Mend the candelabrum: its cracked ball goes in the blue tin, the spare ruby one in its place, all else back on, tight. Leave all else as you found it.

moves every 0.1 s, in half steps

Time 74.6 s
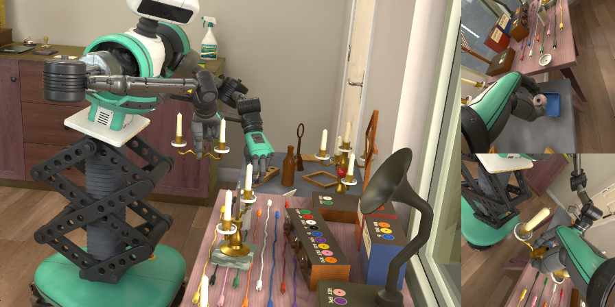C519 R483629620502600496500504600017t515529624i524561626m507562626r490543555l478542551e407574572 L523660657500600501464499593026t514475625i523435625m506434625r490457556l478458551e505619763

hold
hold
hold
hold
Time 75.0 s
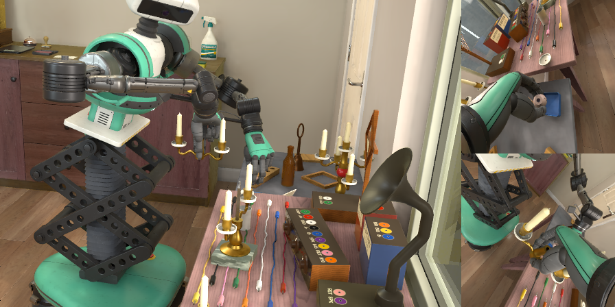C519 R483629620502600496500504600017t515529624i524561626m507562626r490543555l478542551e407574572 L523660657500600501464499593025t514475624i523435625m506434625r490457556l478458551e505619763

R498498501 L500498500
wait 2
R498496501
hold
L500502500
L497512499497500499500
L496528499497502499500t502490498
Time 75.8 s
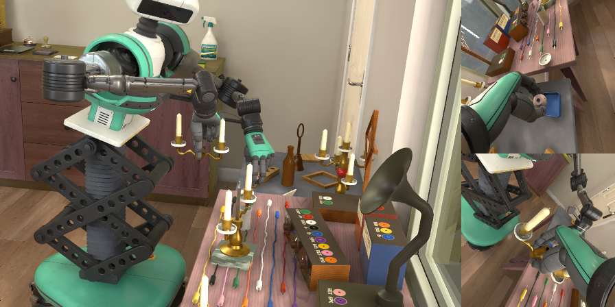C519 R483629620502600496500504600017t515529624i524561626m507562626r490543555l478542551e407574572 L523661657500600501464499593025t514475624i523435625m506434625r490457556l478458551e505619763

L496546501
L498556501
L498546501
L498530501
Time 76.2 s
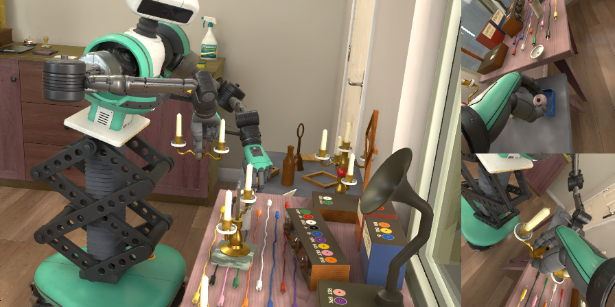C519 R483629620502600496500504600017t515529624i524561626m507562626r490543555l478542551e407574572 L523671657500600500465500594025t515475624i523435625m506434625r490457556l478458551e503623763

R498498501 L500514500
Rm499494498
hold
hold
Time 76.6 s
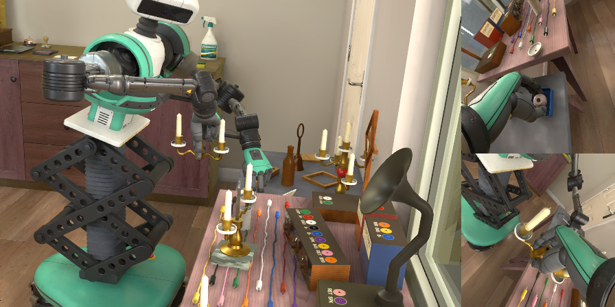C519 R483629620502600496500504600017t515530624i524561626m506563626r490543555l478542551e407574572 L523673657500600500465500594025t515475624i523435625m506434625r490457556l478458551e502623763

R500496500503500501500 Lt500495499i500502499m500502499
R500496500504500501500 Lt500501500i500501500m500501500
R500498500506500498500 Li500499500m500499500
R499498498508500498500 L498496501t500501500i500498500m500498500
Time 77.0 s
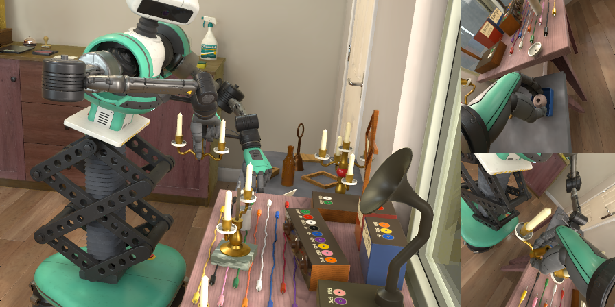C519 R483629620502600498500502600017t515530624i524561626m506563626r490543555l478542551e406573572 L523673657500600500465500594028t515477624i524434625m506433625r490457556l478458551e502623763

R499496498508500499500 L499478503t500502500i500497500m500497500
R499496498508498499500 L501456502
R498498501508498499500 L503432503t500501500i500497500r500501502l500501501
R498498501506500498500 L504420505500498500500t500499500m500499500r500502504l500502503
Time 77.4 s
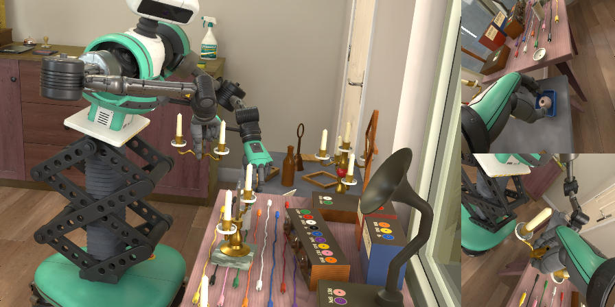C519 R483629619503600503499497600017t515530624i524561626m506562626r490543555l478542551e406573572 L523667657500600500465500594032t515478624i524431625m506430625r490457556l478458551e504621764

R498496501504500499500 L509418510498496501500r500503505l501502506e519466507
R500496500504500499500 L513422515499496503500r500501506l501501503
L519428519499494503500l500500502
L524434524499492503500r500499503l500500502
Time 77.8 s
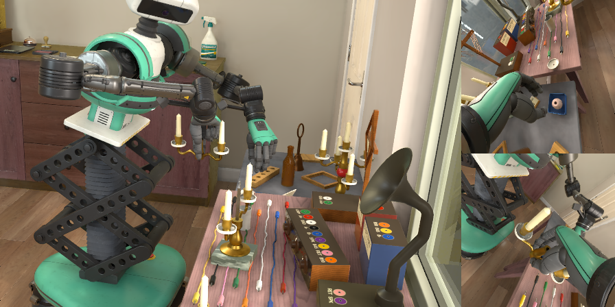C519 R483629620504600507499493600017t515530624i524561626m506562626r490543555l478542551e405572573 L526649660500600499462501592032t515477624i524430625m506430625r490459563l478460556e507615766

L531440530499490503500r500500502
L537442536497488503500r500500502
Rt500512497 L546448546495484504500l500500502
L555454552495482504500r500501501
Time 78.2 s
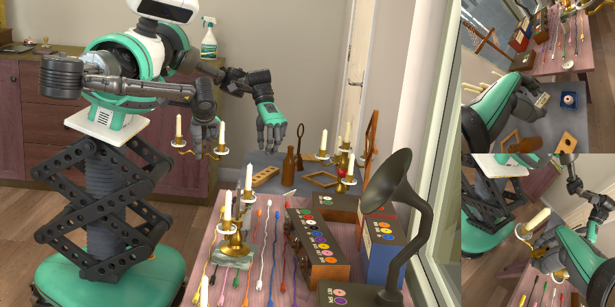C519 R483629620504600507499493600017t515530624i524561626m506562626r490543555l478542551e405572573 L533637667498600496453502588032t515477624i524430625m506430625r490459565l478460558e508610771

L563462559495478504500
L568468566493476504500l501501501
L574478573492474507500
L579484575492474507500e487484544
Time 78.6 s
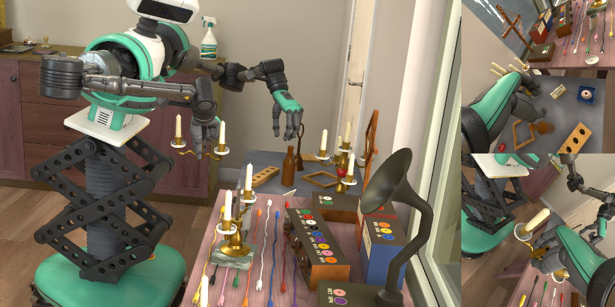C519 R483629620504600507499493600017t514529624i524561626m506563626r490543555l478542551e405572573 L547631680495599491439505579032t515477624i524430625m506430625r490460566l479461560e506608780

L579492575494472506500
L578496573493472504500
L576506572493472504500
L575512570491472505500
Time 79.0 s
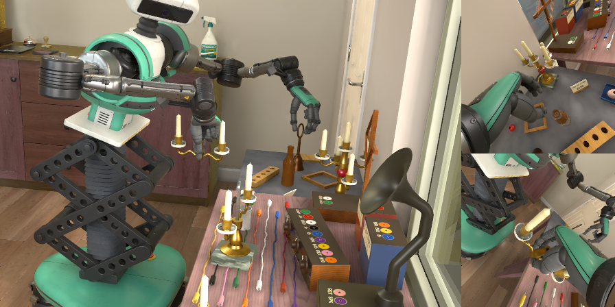C519 R483629620504600507499493600017t514529624i524561626m506563626r490543555l478542551e405572573 L564630695494599484425506566032t515477624i524430625m506430625r490460566l479461560e503606787

L575522568492472507500
L574528566492472507500
L573536563493472504500
L570542561493470504500
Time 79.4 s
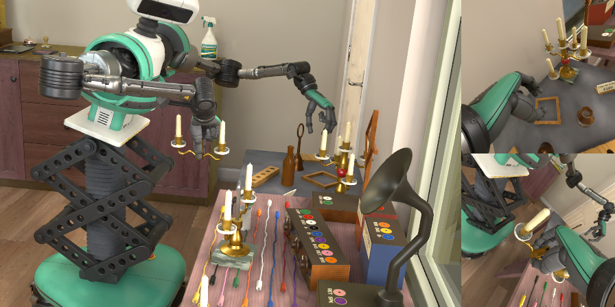C519 R483629620504600507499493600017t514529624i524561626m506563626r490543555l478542551e405572573 L579635708493597477413505549032t515477624i524430625m506430625r490460566l479461560e501607789

L569550558491470505500
L567558556491470505500e501508491
L567566556492472507500e504510486
L567568556494470506500
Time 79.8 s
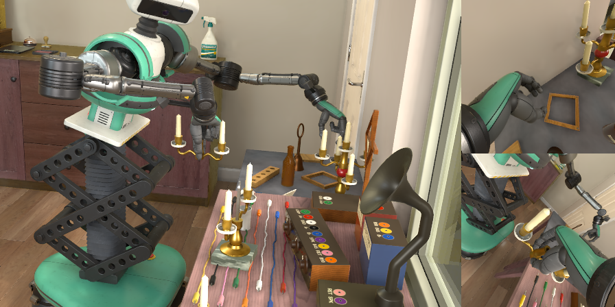C519 R483629620504600507499493600017t514529624i524561626m506563626r490543555l478542551e405572573 L593647720494595469404503529032t515477624i524430625m506430625r490460566l479461560e501609787

Rt502513497 L565572551493472504500
L562566547493472504500
L546554540495478504500
L534536527496484501500
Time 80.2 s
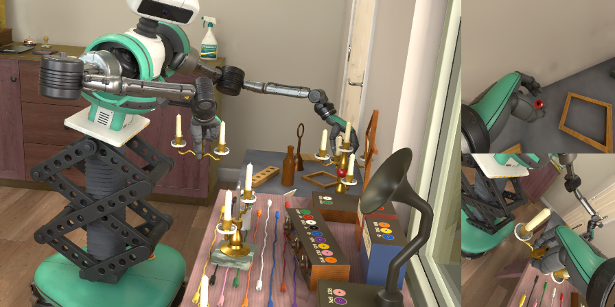C519 R483629620504600507499493600017t515530625i524561626m506563626r490543555l478542551e405572573 L604660729495593464401500513032t515477624i524430625m506430625r490460566l479461560e504612780

L519518513497492499500
hold
hold
hold
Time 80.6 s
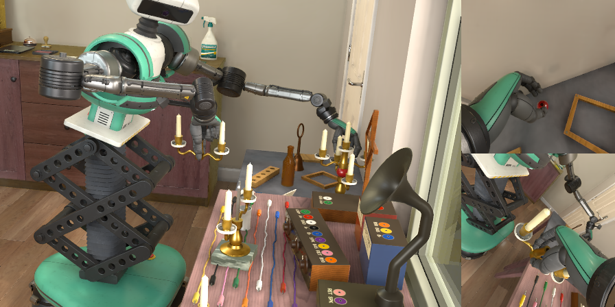C519 R483629620504600507499493600017t515530625i524561626m506563626r490543555l478542551e405572573 L608663731497593463400500508032t515477624i524430625m506430625r490460566l479461560e505612778

L499510503502498499500t500503500i500497500m500497500
L499524503503498501500t500506500i500494500m500494500
L499538503
L500544500
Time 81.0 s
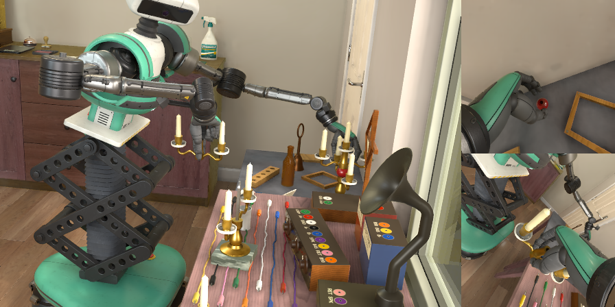C519 R483629620504600507499493600017t515530625i524561626m506563626r490543555l478542551e405572573 L608668732497593464400499507042t515481624i524425625m506425625r490460566l479461560e505613777

L500540500
L498528501
L498512501
hold
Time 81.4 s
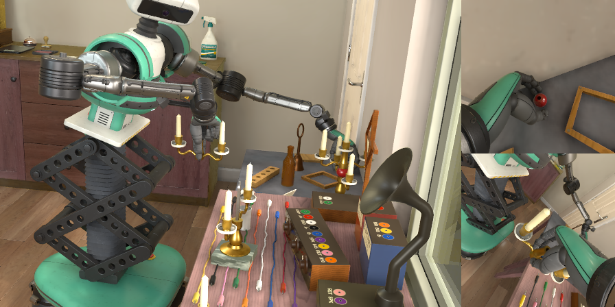C519 R483629620504600507499493600017t515530625i524561626m506563626r490543555l478542551e405572573 L608674732497593464400500507044t515483624i524424625m506424625r490460566l479461560e505615774

hold
L500500500t500496500i500503500m500503500
Lt500494500i500505500m500505500
hold
L501498502t500496500i500505500m500505500
